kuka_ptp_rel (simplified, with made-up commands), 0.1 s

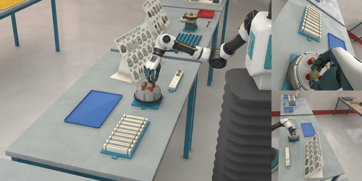R joints 21 32 90 61 -89 -51, 487 -336 129, -1 -1 -100, 55 83 -1, 22, tips 15 26 124, 24 61 125, 7 64 126, -10 40 66, -22 39 59. Torso joints 449. Base. Camera 482 1543 1054, 5 -88 -47, -100 -6 1

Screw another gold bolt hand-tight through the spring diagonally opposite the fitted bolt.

PTP_REL {A1 -2.74, A2 -1.61, A3 3.63, A4 -8.26, A5 2.96, A6 11.75}
GRIP(2.0)
SET_thumb({thumb_x 0.6, thumb_y 7.6, thumb_z -3.0})
SET_index({index_x -0.4, index_y -3.4, index_z -1.5})
SET_middle({middle_x 0.0, middle_y -3.7, middle_z -1.8})
SET_ring({ring_x 0.0, ring_y 0.0, ring_z -1.5})
SET_little({little_x 0.4, little_y 0.0, little_z -1.5})
